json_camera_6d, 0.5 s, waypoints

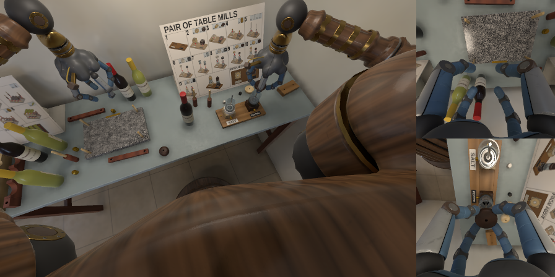R 245 -250 714, 0 38 92, 39 -85 35, 47, tips 0 -32 179, 34 0 178, 0 35 178, -33 0 179. L -446 -202 648, 0 38 92, -49 81 -34, 68, tips 0 44 179, 44 0 179, 0 -44 179, -44 0 179. Base. Camera 1620, 0 -38 -92
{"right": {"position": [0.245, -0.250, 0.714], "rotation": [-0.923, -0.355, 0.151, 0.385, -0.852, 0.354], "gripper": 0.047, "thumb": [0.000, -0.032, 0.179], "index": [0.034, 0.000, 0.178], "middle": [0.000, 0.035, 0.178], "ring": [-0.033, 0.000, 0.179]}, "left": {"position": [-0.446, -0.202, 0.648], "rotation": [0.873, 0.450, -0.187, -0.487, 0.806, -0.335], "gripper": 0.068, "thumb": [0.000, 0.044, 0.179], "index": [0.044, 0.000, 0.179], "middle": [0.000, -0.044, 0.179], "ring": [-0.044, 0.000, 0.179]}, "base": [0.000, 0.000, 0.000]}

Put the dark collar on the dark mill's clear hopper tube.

{"right": {"position": [0.244, -0.244, 0.727], "rotation": [-0.923, -0.355, 0.150, 0.385, -0.852, 0.354], "gripper": 0.032, "thumb": [0.000, -0.024, 0.175], "index": [0.024, 0.000, 0.174], "middle": [0.000, 0.024, 0.174], "ring": [-0.022, 0.000, 0.174]}, "left": {"position": [-0.446, -0.203, 0.648], "rotation": [0.873, 0.450, -0.187, -0.487, 0.806, -0.335], "gripper": 0.068, "thumb": [0.000, 0.044, 0.179], "index": [0.044, 0.000, 0.179], "middle": [0.000, -0.044, 0.179], "ring": [-0.045, 0.000, 0.179]}, "base": [0.000, 0.000, 0.000]}
